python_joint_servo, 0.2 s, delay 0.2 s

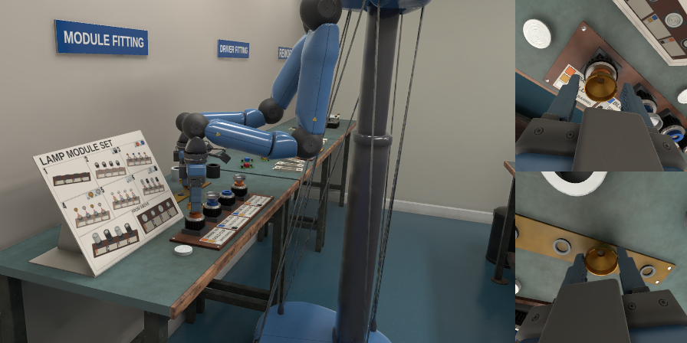R joints -16 20 68 0 -88 -2, 539 -86 844, 0 0 -100, 30 -95 0, 46. L joints 17 -3 108 0 -104 2, 400 311 897, 0 0 -100, 32 -95 0, 62. Torso joints 779. Base. Camera 94 1486 1314, 11 -96 -25, -99 -12 4
right.servo_j([-0.277, 0.355, 1.180, -0.002, -1.533, -0.031])
right.gripper.move(0.046)
left.servo_j([0.291, -0.060, 1.877, 0.002, -1.812, 0.032])
left.gripper.move(0.062)
torso.move(0.779)
base.move(0.000, 0.000, 0.000)

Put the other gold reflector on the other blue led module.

right.servo_j([-0.334, 0.298, 1.403, -0.003, -1.700, 0.026])
right.gripper.move(0.038)
left.servo_j([0.380, -0.021, 1.925, 0.002, -1.900, 0.113])
